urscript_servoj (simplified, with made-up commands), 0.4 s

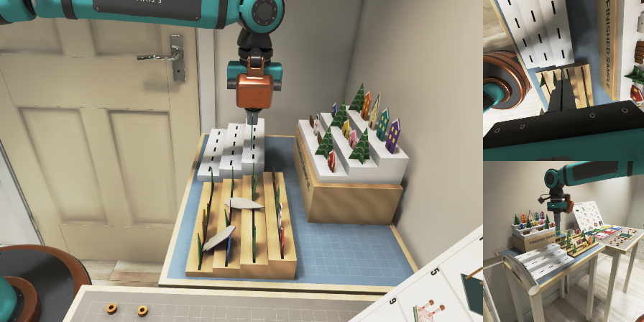R joints -33 11 84 0 85 106, 656 388 182, 0 0 -100, 96 29 0, 1. Camera 837 -242 475, -26 81 -53, 95 32 2
servoj([-0.5789, 0.1920, 1.4716, -0.0044, 1.4776, 1.8576])
rq_move(253)

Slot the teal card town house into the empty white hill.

servoj([-0.6832, 0.2524, 1.4407, 0.0037, 1.4469, 1.9817])
rq_move(254)
